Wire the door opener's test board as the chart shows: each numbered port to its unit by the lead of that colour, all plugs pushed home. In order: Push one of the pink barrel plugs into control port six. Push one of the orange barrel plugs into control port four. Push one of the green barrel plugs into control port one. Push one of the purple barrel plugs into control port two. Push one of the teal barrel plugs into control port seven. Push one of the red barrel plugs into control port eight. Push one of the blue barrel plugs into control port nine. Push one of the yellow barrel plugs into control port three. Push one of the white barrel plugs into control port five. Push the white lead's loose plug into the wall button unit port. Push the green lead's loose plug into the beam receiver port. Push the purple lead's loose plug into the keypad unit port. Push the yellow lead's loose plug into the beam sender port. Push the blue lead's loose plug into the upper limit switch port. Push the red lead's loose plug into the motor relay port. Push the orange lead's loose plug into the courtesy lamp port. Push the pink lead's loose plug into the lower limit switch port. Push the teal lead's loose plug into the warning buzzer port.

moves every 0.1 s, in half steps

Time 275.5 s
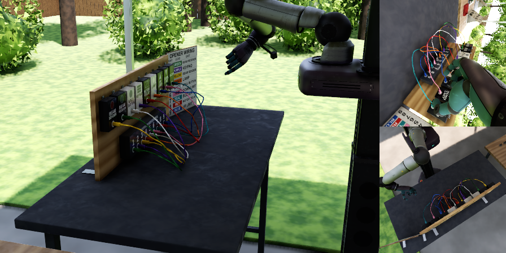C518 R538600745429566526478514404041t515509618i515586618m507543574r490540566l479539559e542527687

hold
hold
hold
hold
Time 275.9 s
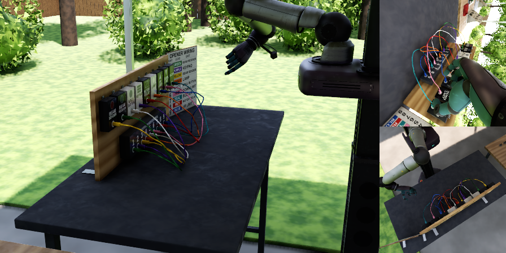C518 R538600745429566526478514403041t515509618i515586618m507543574r490540566l479539559e542527687

done
